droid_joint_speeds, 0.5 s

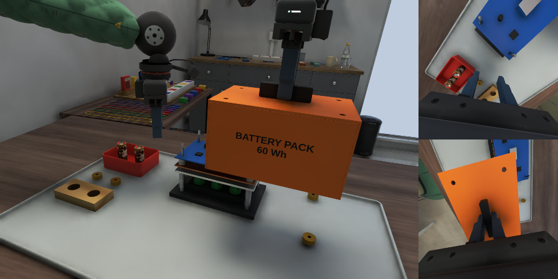R joints 116 46 -102 102 -72 93 -37, 767 -228 307, -1 0 -100, 100 1 -1, 16. L joints 110 27 -113 90 -72 77 -2, 846 58 164, 1 0 -100, -87 -50 -1, 40. Torso joints 517. Camera 333 -270 389, 86 33 -38, 38 -93 5

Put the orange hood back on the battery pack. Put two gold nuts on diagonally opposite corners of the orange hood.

[-0.07, -0.41, 0.02, -0.45, 0.03, -0.01, -0.04, 0.93, 0.02, 0.32, -0.21, 0.25, -0.12, -0.17, 0.84, 0.63, 0.000]
